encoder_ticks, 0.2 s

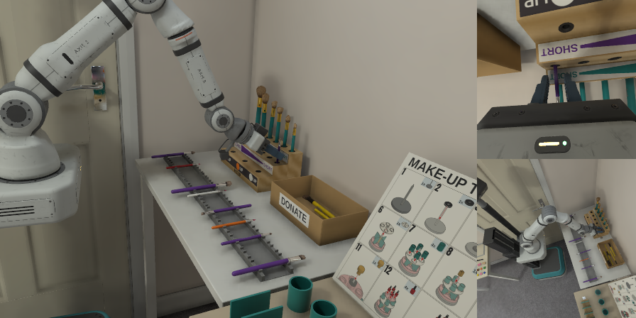R joints -2 42 112 -1 -31 1, 739 21 109, 84 3 -54, -3 100 1, 26. Torso joints 467. Camera 259 -1057 522, 29 89 -35, 95 -30 4
2029,2529,3322,2042,1691,2061,26,467

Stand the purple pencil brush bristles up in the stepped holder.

2029,2521,3332,2042,1688,2061,26,467
